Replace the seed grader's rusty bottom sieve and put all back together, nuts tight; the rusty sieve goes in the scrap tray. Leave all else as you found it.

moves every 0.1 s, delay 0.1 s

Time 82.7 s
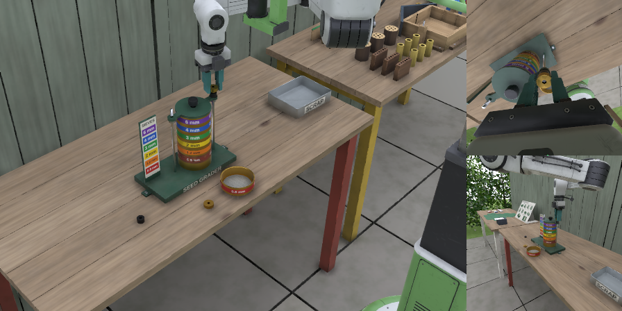C538 R491737635500600500583500556029e566672671

R501499500500446500500
R501499500500445500500e499492501
R501499500500445500500
R501499500500446500500
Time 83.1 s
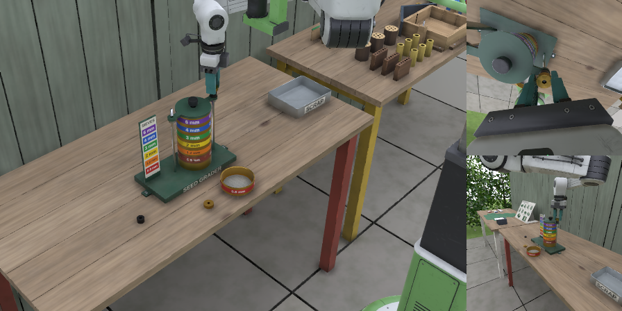C538 R491737635500600500516500599029e565668672

R501499500500446500500
R501499500500445500500
R501499500500445500500
R501499500500446500500e499496500
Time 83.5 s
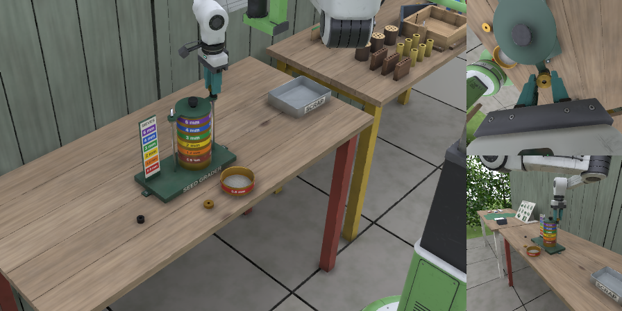C538 R491737635500600500439500579029e564663672

R501499501500446500500
R501499501500446500500
R501499501500446500500
R500499501500445500500
